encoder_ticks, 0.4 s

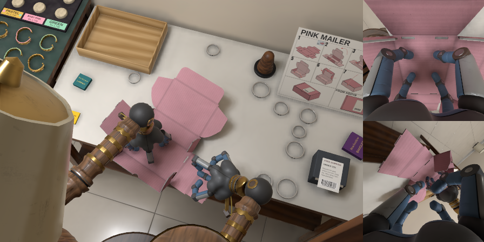R joints 8 -13 9 102 48 -88 -90, 473 -167 911, 23 68 -69, 21 66 72, 25, tips 0 -8 182, 36 0 139, 0 36 139, -36 0 139. L joints -16 6 -7 82 1 -88 -130, 544 57 821, 0 0 -100, 89 46 0, 76, tips 0 48 179, 48 0 179, 0 -47 179, -47 0 179. Torso joints 623. Base. Camera 54 -245 2301, 39 13 -91, 30 -95 -1
2138,1894,2152,3211,2597,1044,1024,25,0,-8,182,36,0,139,0,36,139,-36,0,139,1871,2116,1971,2981,2056,1048,565,76,0,48,179,48,0,179,0,-47,179,-47,0,179,623,0,0,2048

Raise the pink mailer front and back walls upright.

2138,1895,2152,3211,2597,1044,1025,194,0,-108,180,109,0,179,0,108,179,-109,0,179,1871,2114,1971,2967,2055,1067,569,82,0,48,179,46,4,180,0,-54,181,-52,5,181,622,0,0,2048
